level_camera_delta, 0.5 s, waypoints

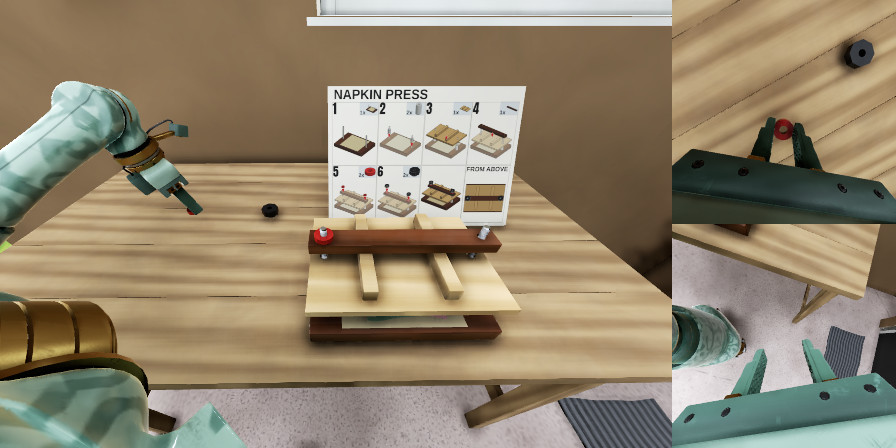R 394 210 -112, -2 91 42, 86 -20 47, 50. L -324 301 407, 18 97 19, 75 -1 -66, 25. Base. Head 34 41. Camera 359, 0 66 75, 100 0 0

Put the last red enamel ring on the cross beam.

R500500500 L660407432500533501475 B500500500 E499500
